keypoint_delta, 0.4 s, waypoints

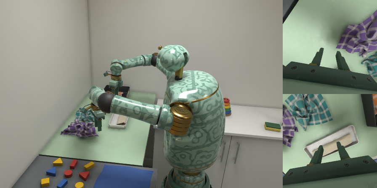R -157 707 1562, -6 100 0, 32 2 95, 44. L -226 771 1258, 0 100 0, -47 0 88, 41. Base. Camera 857, 1 40 91, 100 -3 0

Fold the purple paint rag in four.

R487507445533502498498498505 L484521545492499497505499504 B500500500
